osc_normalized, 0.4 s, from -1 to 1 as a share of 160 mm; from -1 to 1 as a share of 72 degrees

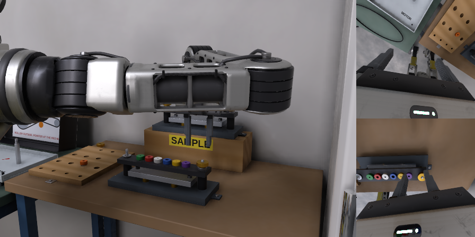R 329 -408 118, 0 0 -100, -14 -99 0, 42. L 367 168 244, 0 0 -100, 0 -100 0, 110. Base. Camera -471 -427 347, 97 9 -21, 9 -100 0

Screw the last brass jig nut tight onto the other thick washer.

[0.062, 0.026, 0.005, 0.000, 0.001, 0.584, 0.24, 0.000, 0.000, 0.000, 0.000, 0.000, 0.000, -1.00, 0.000, 0.000, 0.000]
